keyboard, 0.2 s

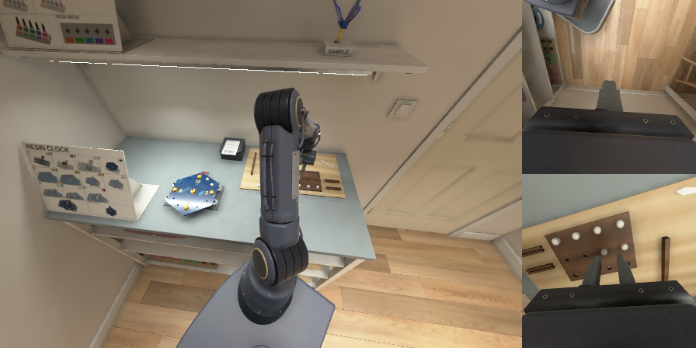R 178 609 557, 0 100 0, -96 0 28, 26. L -386 435 -267, -1 100 1, -13 0 -99, 0. Base. Head -54 49. Camera 687, 0 75 66, 100 0 0

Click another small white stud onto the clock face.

R> d9 r1 w1 e1
